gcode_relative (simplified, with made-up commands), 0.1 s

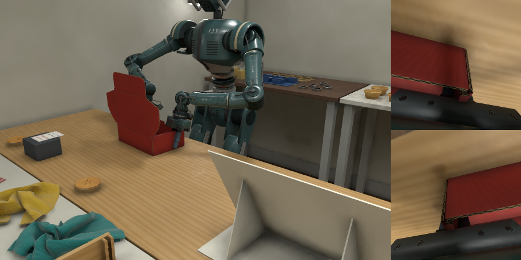R 441 -123 22, 30 0 -95, 0 100 0, 10. L 445 137 20, 29 0 -96, 0 100 0, 10. Base. Camera 1384 1257 586, -65 -68 -32, -72 69 -1

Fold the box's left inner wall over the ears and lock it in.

T1 G91 G1 X0.0 Y0.0 Z0.0 A0.0 B0.0 C0.0 S8.3
T2 G91 G1 X0.0 Y0.0 Z0.0 A0.0 B0.0 C0.0 S8.3
